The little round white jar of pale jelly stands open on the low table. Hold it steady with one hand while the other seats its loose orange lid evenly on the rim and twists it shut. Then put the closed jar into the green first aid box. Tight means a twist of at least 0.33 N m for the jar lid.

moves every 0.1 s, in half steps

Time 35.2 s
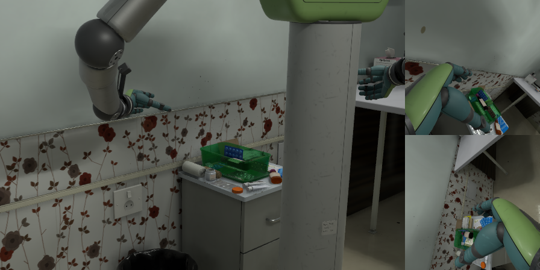C515 R611555631419515556557540572096t515488623i521606624m504606625r487607622l472604602e696488566 L468574624582526551550511414096t515512623i521394624m504394625r487393622l472396602e449521509

Li500497499m500501500r500497499
Li502490496m500515501r498482492
Li502492497m500519501r497482492
Li503492496m500519500r497482491
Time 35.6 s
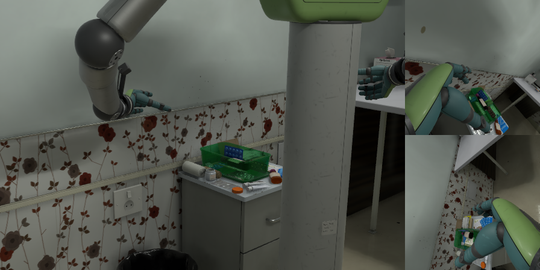C515 R611555631419515556557540572096t515488623i521606624m504606625r487607622l472604602e696488566 L468574624582526551550511414096t515512623i523386621m504409626r485376614l472396602e449521509

Li502493496m500513499r497483488
Li501492495r498484487
Li501490494r498486487
Li501489492
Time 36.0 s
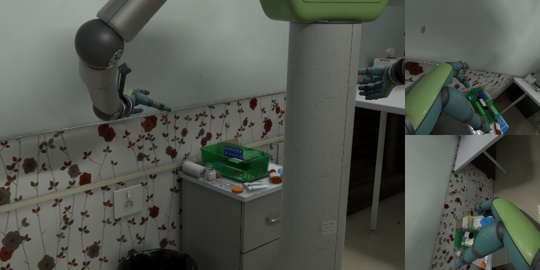C515 R611555631419515556557540572096t515488623i521606624m504606625r487607622l472604602e696488566 L468574624582526551550511414096t515512623i525376615m504419625r482357599l472396602e449521509

Li501489492
Li501491492
Li501490491
Li501491491
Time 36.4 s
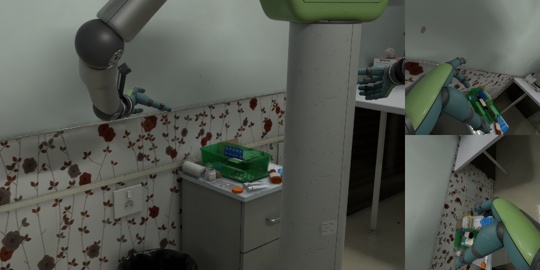C515 R611555631419515556557540572096t515488623i521606624m504606625r487607622l472604602e696488566 L468574624582526551550511414096t515512623i526363604m504419625r482355597l472396602e449521509

Li501492491
hold
hold
Ri501500500r500489501l500498501
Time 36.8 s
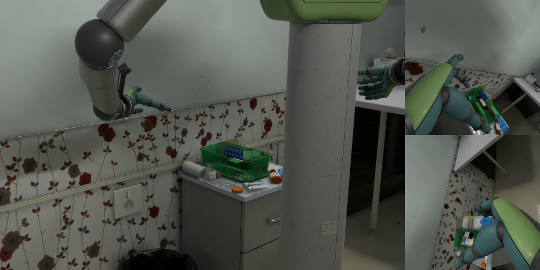C515 R611555631419515556557540572096t515488623i521606624m504606625r487606622l472604602e696488566 L468574624582526551550511414096t515512623i527357597m504419625r482355597l472396602e449521509

Ri502500500m501500500r500458494l502476507
Ri502500500m502500500r502437467l506446496
Rm502500500r503449447l507439468
Rr502477457l505461455
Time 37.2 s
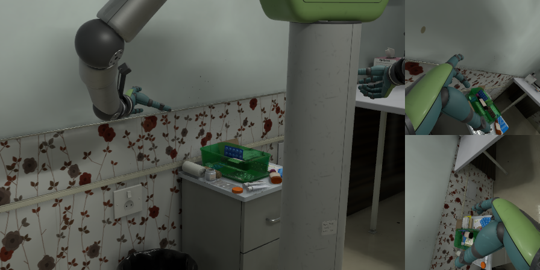C515 R611555631419515556557540572096t515488623i523606624m506606625r490540580l478541587e696488566 L468574624582526551550511414096t515512623i527357597m504419625r482355597l472396602e449521509

Rl501489465
Rr500500496l500500486
Ri501498501r500501495l500501493
R503504507491508518500t500506501i500491501m500494500 L511508506495502507500
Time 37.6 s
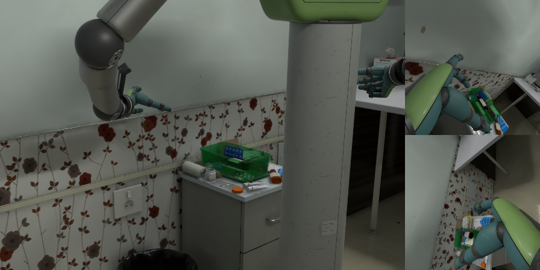C515 R611555631419514557557542571096t515488623i524604625m506606625r490540568l478538561e696488566 L468574624582527550549511414096t515512623i527357597m504419625r482355597l472396602e449521509

R507508517480522547500t500511501i500486501m500488500 L527520513489506518500
R508510523474530564500t500511501i500488500m500488500r500500499 L536526518486506525500
R509512525470532569500t500512500i500490500m500488500 L538530517485506527500
R511516524470534569500t500513500i500489500m500488500 L540530519483508528500
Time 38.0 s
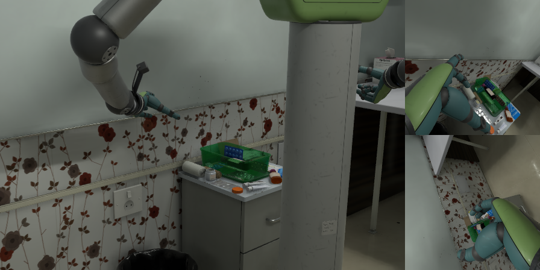C515 R613556637433490573541578548072t515503624i523588626m506591625r490540566l478539559e695493563 L476581627578547542543510410096t515512623i527357597m504419625r482355597l472396602e446520512

R510518522472534568500t500512500i500489500m500488500 L538530519483508528500
R508520521473534570500t500512500i500490500m500488500 L538530519485508527500
R508522519472534568500t500504500i500499500m500499500 L540528519485506527500
R508524519472534568500t500508499i500497499m500497499r500500498l501501498 L540530519485506527500
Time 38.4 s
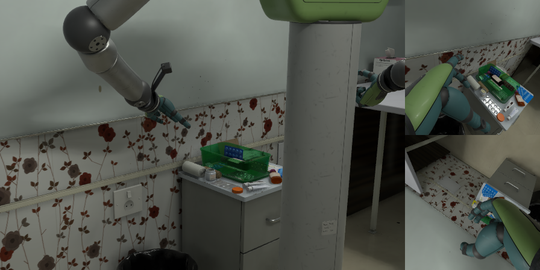C515 R616561642463479591502597523051t515514624i523579626m506581625r490540566l478539559e691500557 L485588631568567531536507407096t515512623i527357597m504419625r482355597l472396602e440515523

R505526517472534568500t500502500i500498500m500497500r501500500l501500500 L540530519485508525500
R503528516470534569500m500497500r501500500 L541530521483508526500
R501528514470534569500t500506500i500495500m500495500r500500499l500500499 L540532519483508528500
R496530513472536568500t500501500i500499500m500499500r499500500l500500501 L542534516483508528500e498468604
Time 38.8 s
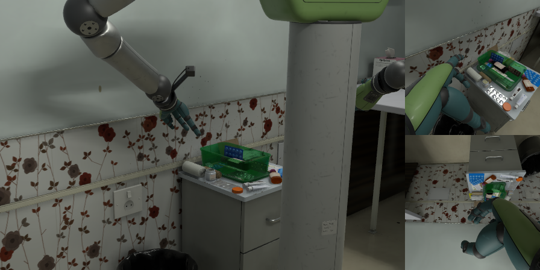C515 R618567646498489599455589508041t515519624i523574625m506576625r490540565l479539558e686507551 L493596635554582518529502404096t515512623i527357597m504419625r482355597l472396602e435508543

R492530512472536568500i500501500 L544534516483508528500e510474604
R490530510472536568500t500497500r500500501 L542532518483508528500e522480602
R488530510472536568500 L544534518483508528500e533486598
R483528507472534566500 L542534518483508528500
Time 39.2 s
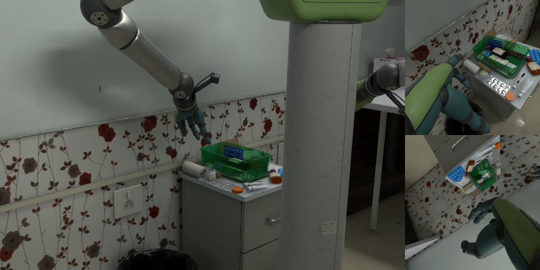C515 R617575648525517596418556511044t515517624i523576625m506576625r490540566l479539560e678516545 L502604638536593504524495403096t515512623i527357597m504419625r482355597l472396602e440504564

R479528506470536567500 L545534520483508528500
R475526507470536567500 L543532520483508528500
R471522508472536566500 L545534520485508527500
R469520506472536566500 L541536521485508525500e573502572
